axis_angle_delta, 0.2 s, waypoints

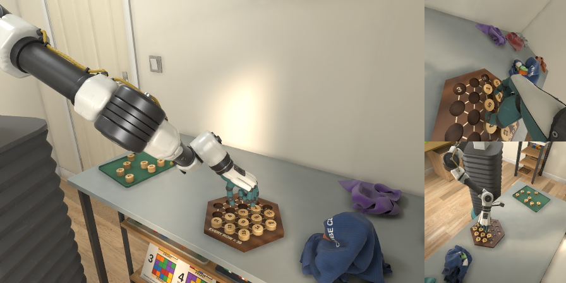R 226 -667 844, 0 0 -100, 10 -99 0, 29, tips 15 16 124, 15 77 126, 6 43 73, -10 41 62, -21 39 58. Base. Camera -492 -715 1359, 90 18 -40, 19 -98 -1

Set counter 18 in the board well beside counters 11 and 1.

position: 2.3 3.0 0.3; rotation: 0.18 -0.27 -0.95 0.5; gripper: 2.9; thumb: 0.0 0.0 0.0; index: 0.0 -0.1 0.0; middle: 0.0 0.0 0.0; ring: 0.0 0.0 0.2; little: 0.0 0.0 0.1
base: 0.0 0.0 0.0
